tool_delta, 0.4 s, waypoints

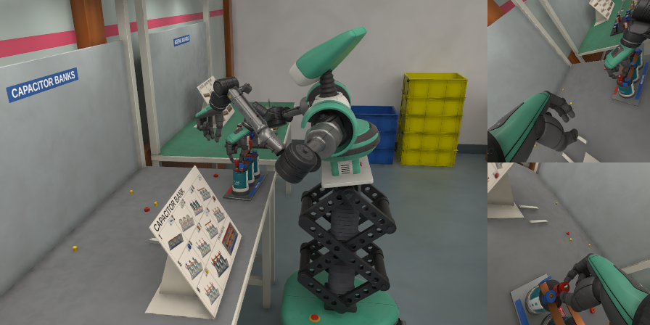R -47 627 1685, -1 100 -1, -97 -1 -26, 7, tips 14 30 125, 17 61 126, 7 44 70, -10 41 62, -21 40 56. L -117 450 1438, 0 100 1, 64 1 -77, 20, tips 15 -29 124, 24 -65 125, 6 -64 125, -10 -40 66, -21 -39 59. Base. Camera 784, -1 36 93, 100 3 0

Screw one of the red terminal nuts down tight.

R500500500500500500506t502496499i497506500m500500500r500500500l500500500 L500500500500500500499t500500500i500500500m500500500r500500500l500500500 B500500500
